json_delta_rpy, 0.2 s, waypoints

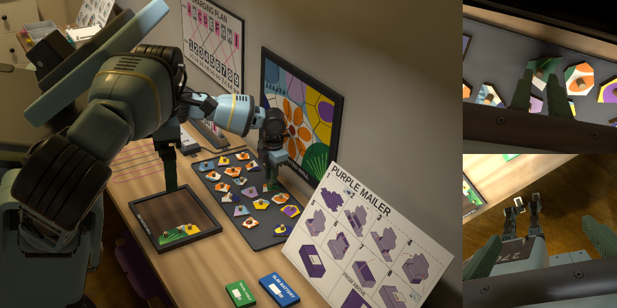R 256 -202 1293, 0 0 -100, 0 -100 0, 110. L 631 317 849, -1 0 -100, 28 -96 0, 21. Base. Camera 188 -1056 1873, 19 82 -54, 97 -22 0

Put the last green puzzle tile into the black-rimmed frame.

{"right": {"position": {"x": -0.4, "y": 0.2, "z": 0.2}}, "left": {"position": {"x": -0.8, "y": -0.8, "z": -0.9}, "rotation": {"roll": 0.2, "pitch": -0.2, "yaw": -0.1}}}
